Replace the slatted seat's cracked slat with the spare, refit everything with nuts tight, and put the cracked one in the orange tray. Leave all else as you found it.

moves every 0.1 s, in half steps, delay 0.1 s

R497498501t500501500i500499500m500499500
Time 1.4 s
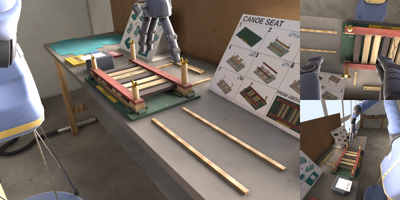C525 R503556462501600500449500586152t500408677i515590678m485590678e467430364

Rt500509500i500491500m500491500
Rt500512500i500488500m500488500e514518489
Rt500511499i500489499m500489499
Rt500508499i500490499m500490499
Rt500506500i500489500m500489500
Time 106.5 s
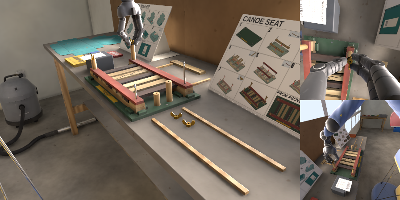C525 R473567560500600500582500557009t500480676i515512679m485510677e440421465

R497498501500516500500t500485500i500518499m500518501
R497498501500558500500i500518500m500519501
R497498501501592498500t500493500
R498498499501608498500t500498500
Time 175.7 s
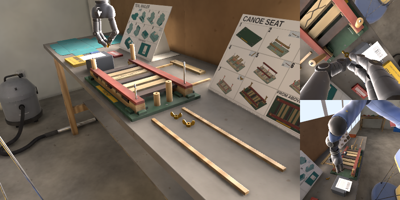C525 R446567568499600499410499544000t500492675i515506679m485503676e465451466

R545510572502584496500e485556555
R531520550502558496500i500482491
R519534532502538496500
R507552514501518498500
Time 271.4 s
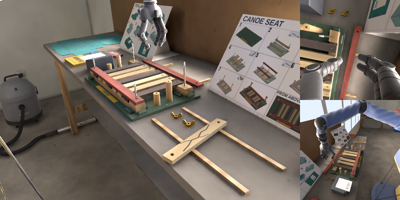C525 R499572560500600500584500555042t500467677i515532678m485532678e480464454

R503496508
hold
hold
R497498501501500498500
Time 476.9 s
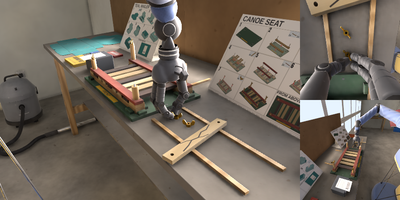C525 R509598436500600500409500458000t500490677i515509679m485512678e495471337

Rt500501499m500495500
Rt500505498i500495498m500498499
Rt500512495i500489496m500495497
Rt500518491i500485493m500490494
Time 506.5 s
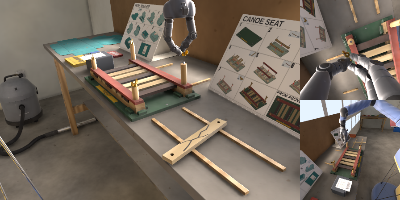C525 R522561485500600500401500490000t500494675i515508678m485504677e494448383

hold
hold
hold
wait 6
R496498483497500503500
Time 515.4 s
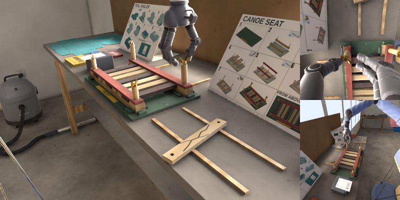C525 R522565469500600500411500454038t500468677i515529678m485528678e491444370

R492498464500470500500e507526459
R483498469500470500500t500502500e504520465
R476498479500470500500
R471496487500470500500t500505499
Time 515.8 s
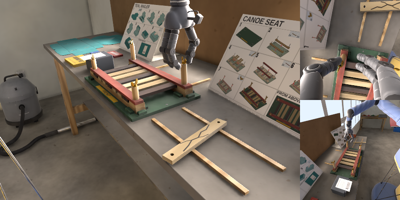C525 R520565462500600500423501436041t500465678i515529678m485528678e491446362

R468498497500470500500t500506499
R471498512499468502500t500506499
R474498524499466502500
R486498529500468500500
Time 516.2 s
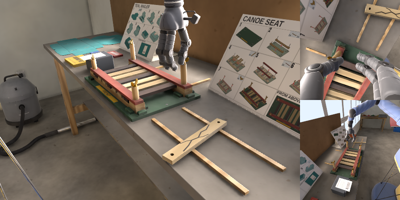C525 R515566463500600500439500421034t500472676i515529678m485528678e490445362

R496498529500468500500
R510498528500468500500t500497500
R519498526500468500500e502494536
R527498518500470500500t500495501e503496529
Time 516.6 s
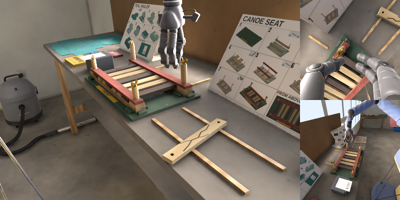C525 R517566468500600500459500409032t500474676i515529678m485528678e490444368

R532496512500470500500t500495501e509512515
R534498502500470500500e515530500
R534498491500470500500t500497501e513526495
R532498481500470500500e504510491
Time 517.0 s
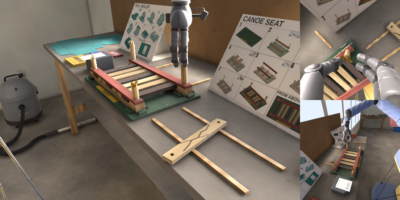C525 R524566469500600500480500402037t500469677i515529678m485528678e492447370

R526496476501470498500t500499500
R515496471501470498500
R506496470500470500500t500502499
R495498472498470499500t500504499
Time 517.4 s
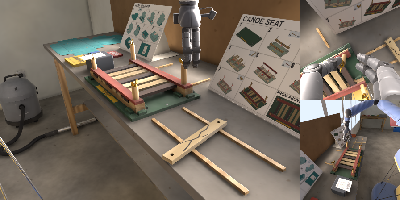C525 R528566463500600500502500400041t500465677i515529678m485528678e491446366

R486498477498470499500t500506499
R477498483500470500500t500507499e502512479
R467500490499468502500t500505499e511526481
R459502500497466501500t500506499e511520496
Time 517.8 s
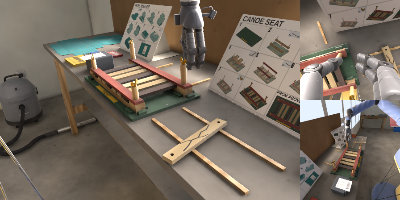C525 R529565460501600501519501402039t500467677i515529678m485528678e490445362

R450502509497462503500t500506499
R458500521497460501500
R481498533499462502500
R501504538499466502500t500497501
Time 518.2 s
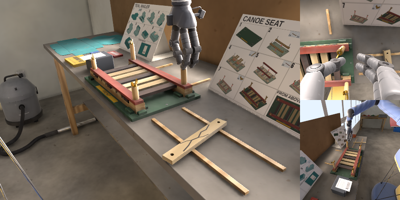C525 R521565463501600500544500410030t500476675i515529678m485528678e491446364

R512504538499468502500t500495502
R519500532500468500500t500494502
R521496527501472498500t500495501
R513494514501482498500t500496501
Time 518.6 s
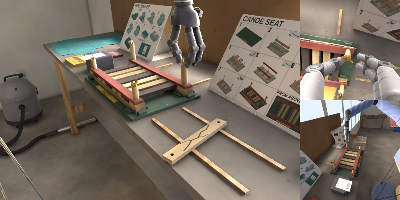C525 R526566470500600500563500422036t500470677i515529678m485528678e492446371

R504494506t500498500
hold
R497498501500500500500t500501499
R497498501
Rt500502499
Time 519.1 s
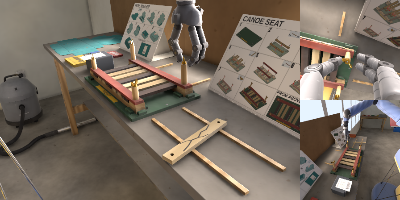C525 R526566471500600500566500425038t500468677i515529678m485528678e492445373

R500496500500498500500t500502500
R512496503500488500500t500503500
R524496506500480500500
R520498504500484500500
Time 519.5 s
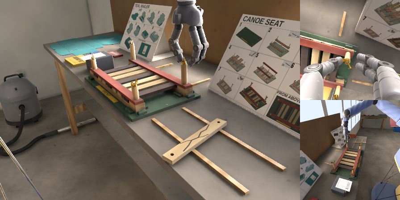C525 R527566471500600500568500427038t500468677i515529678m485528678e492445373

R506498502t500503499
R487500501t500503499e499498502
R473502502t500503499
R464504502
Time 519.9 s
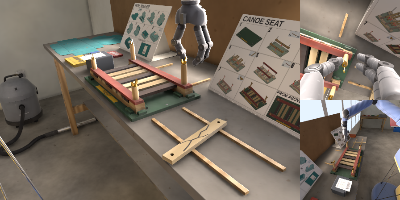C525 R529566471500600500573500432035t500471676i515529678m485528678e492444374

R464506502t500499500
R476504500
hold
hold
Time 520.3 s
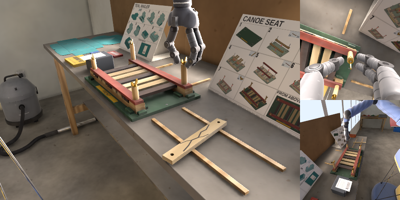C525 R523568472500600500573500432035t500471676i515529678m485528678e492445373

hold
hold
R498496499500488500500t500504500i500496500m500494499e506514496
R501496498500478500500
R501498498500482500500t500504500i500496500m500495500
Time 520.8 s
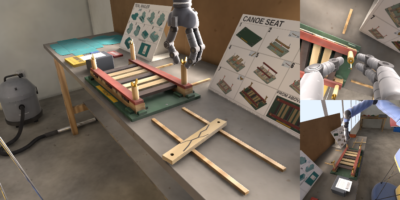C525 R523568471500600500575500434034t500471676i515528678m485527678e492445373

Rt500504500i500496500m500496500
Rt500504500i500496500m500496500
Rt500504500i500496500m500495500
Rt500504500i500496500m500496500
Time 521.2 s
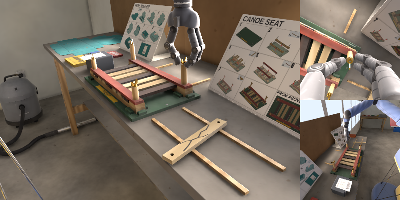C525 R524568471500600500580500440023t500477676i515523678m485521678e492446373

Rt500504500i500496500m500496500
Rt500504500i500496500m500495500
Rt500504500i500496500
Rt500499500i500496500m500495500
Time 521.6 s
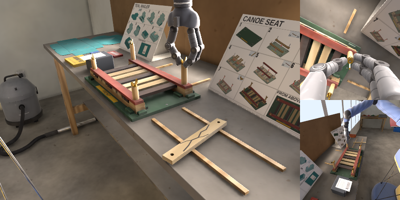C525 R524568471500600500580500440013t500481676i515518678m485515678e492446373

R497496501501506498500i500496500m500495500
R497498501501540498500i500496500m500495500
R497498501498576499500i500495500m500495500
R497498501498596499500i500495500m500500499
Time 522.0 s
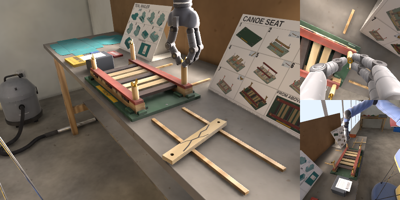C525 R524568471500600500568500426010t500480676i515513678m485512679e493448372

R497498503500600500500i500495500
R497498503500600500500i500501500m500497499e512528492
R496498500500600500500t500508498i500496498m500489497
R495496502498600499500t500515494i500491495m500483494
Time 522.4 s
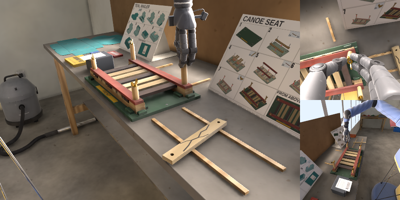C525 R524568471500600500512500401010t500480676i515509678m485515679e495452370

R497498503498602499500t500518492i500487494m500481492e512526498
R497498503498600499500
R497496501501600498500t500516493m500482492
R497498501501600498500i500491497m500481492e509524495
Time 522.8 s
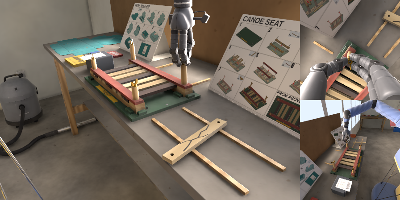C525 R524568471500600500436500423003t500483675i515506676m485512679e497458369

R497498501500600500500
R497498503500600500500t500515494i500493497
R497498501500600500500t500516493i500492497e510524498
R497498501500602500500m500480491
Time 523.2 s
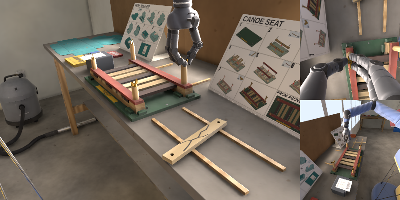C525 R524568471501600500403500475003t500483675i515505676m485512679e498461368

R497498501500602500500
R497498501500600500500e507522499
R497498501500600500500e502506501
R497498501500596500500e501504498
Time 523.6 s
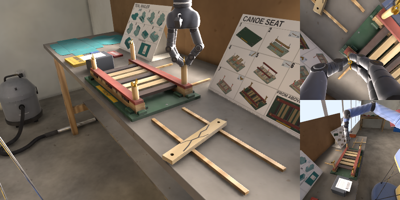C525 R524568471500600500415500553003t500483675i515505676m485512679e500464368

R497498501501588498500
R498498499501556498500t500514494i500494497m500482491
R498498499500522500500m500481491
Rt500516493i500493496m500480490
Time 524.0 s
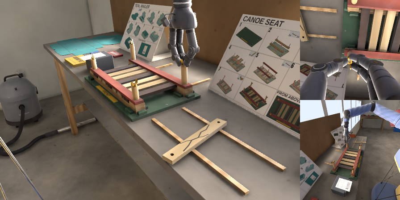C525 R524568471500600500452500588003t500483675i515506676m485512679e500466368

Ri500492497
hold
hold
R497498501500506500500e498494499
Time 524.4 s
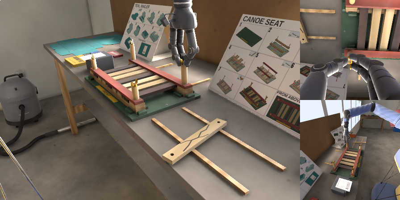C525 R524568471500600500452500588003t500483675i515506676m485512679e500466368

R497498501501538498500e489466506
R497498501501564498500e479442513
R498498499500552500500e484456511
R498498499500522500500i500495498m500480491
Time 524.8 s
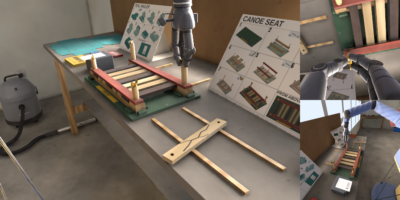C525 R524568471500600500482500598002t500483675i515504676m485512679e497457370

hold
hold
hold
R497498501501506498500
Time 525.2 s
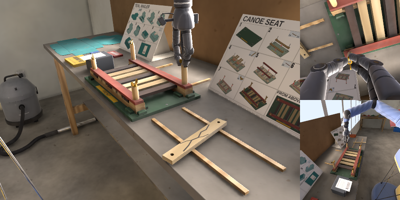C525 R524568471500600500484500599002t500483675i515504676m485512679e497456369

R497498501499536497500i500496499m500479490e496490505
R498498499499564497500e494486508
R497498501498552499500
R498498499500524500500
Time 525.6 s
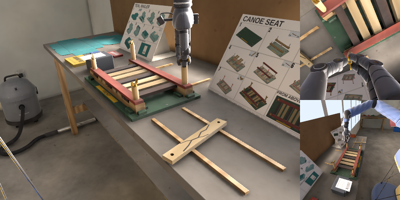C525 R524568471500600499514501599002t500483675i515504676m485512679e496454370

hold
hold
hold
R497498501501506498500
R497498501499536497500i500497499m500477489e504510500
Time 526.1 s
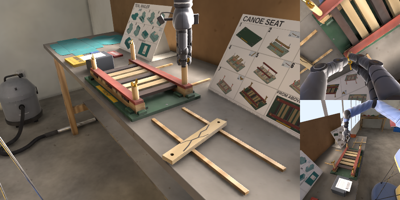C525 R524568471499600500516500599002t500483675i515504676m485512679e496455370

R498498499499564497500
R497498501501554498500
hold
hold
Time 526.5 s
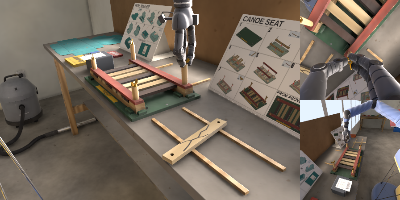C525 R524568471500600500546500589002t500483675i515504676m485513679e497457369

R498498499498500499500
hold
hold
hold
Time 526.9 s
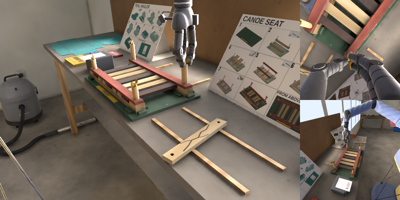C525 R524568471500600500547500588002t500483675i515504676m485512679e497457369

R496498500500508500500i500498500m500477488
R496498500501538498500e493484506
R498498499499564497500e492480508
R498498499498552499500
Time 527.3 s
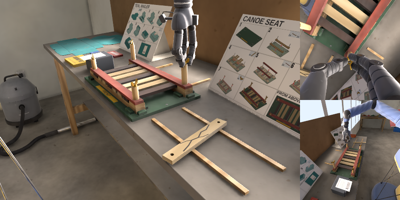C525 R524568471500600500561500579002t500483675i515504676m485513679e496454370

R498498499498524499500
Ri500501501m500474487
hold
hold
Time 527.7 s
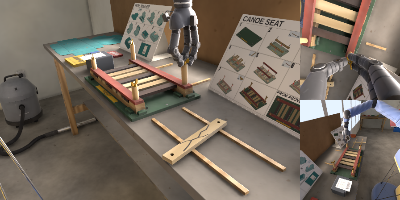C525 R524568471500600500573500569002t500483675i515503675m485514679e496454370

hold
R498498499500508500500
R498498499498538499500i500502502e504510500
R498498499499566497500
R498498499499554497500
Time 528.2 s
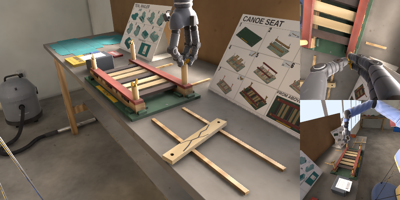C525 R524568471500600500583500556002t500483675i515502675m485514679e497456369

R496498498498524499500i500504502m500473486
hold
hold
hold
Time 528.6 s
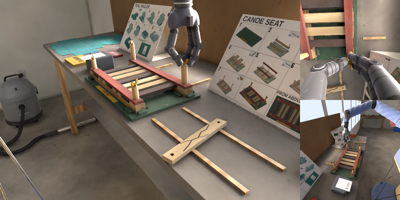C525 R524568471499600500591500541002t500483675i515503675m485514679e497457369

R498498499499506497500
R498498499499524497500e501504503
R498498499498538499500
R498498499498532499500
